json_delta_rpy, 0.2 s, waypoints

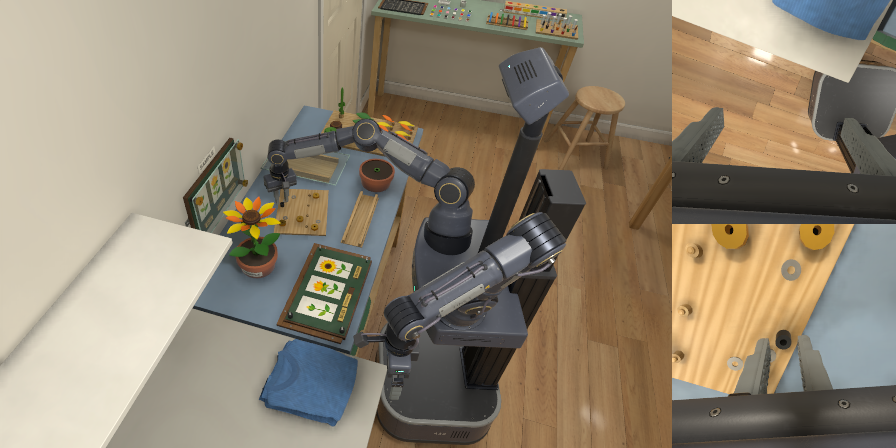R 650 -347 43, 0 0 -100, 89 46 0, 25. L 282 441 254, 0 0 -100, 0 -100 0, 110. Base. Camera 418 1011 1335, 1 -69 -72, -100 -4 2

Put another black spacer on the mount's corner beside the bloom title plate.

{"right": {"position": {"x": -0.4, "y": -0.6, "z": -18.7}}, "left": {"position": {"x": 0.3, "y": 0.6, "z": -0.8}}, "base": {"forward": 0.5, "left": 0.5, "turn_left": 0.0}}
